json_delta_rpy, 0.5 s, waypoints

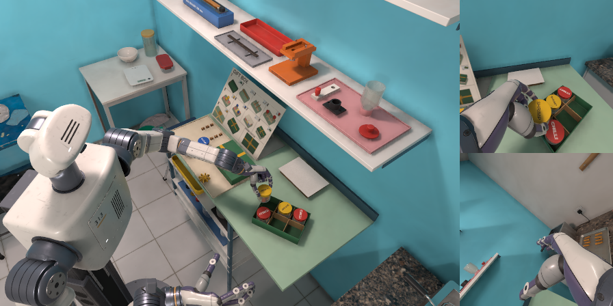R 500 -82 428, 50 86 3, 86 -50 8, 96, tips 15 -12 123, 21 106 124, 4 106 125, -13 107 122, -28 104 102. L 534 396 156, 44 -32 -84, -60 -80 0, 35, tips 15 -12 124, 15 -79 126, 6 -45 63, -10 -43 56, -22 -42 51. Camera 562 -422 1248, -14 66 -74, 98 22 1

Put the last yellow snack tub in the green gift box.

{"right": {"position": {"x": 0.0, "y": -0.2, "z": 0.4}, "rotation": {"roll": 0.0, "pitch": 0.0, "yaw": 0.1}}, "left": {"position": {"x": 72.5, "y": -62.6, "z": -19.5}, "rotation": {"roll": 0.0, "pitch": -0.2, "yaw": -18.3}, "grip": 0.20, "thumb": {"thumb_x": 0.3, "thumb_y": -14.2, "thumb_z": -2.0}, "index": {"index_x": 1.2, "index_y": 13.2, "index_z": -1.9}, "middle": {"middle_x": 0.0, "middle_y": 0.0, "middle_z": -0.1}, "ring": {"ring_x": -0.1, "ring_y": -0.3, "ring_z": -0.2}, "little": {"little_x": 0.4, "little_y": 0.0, "little_z": 0.0}}}
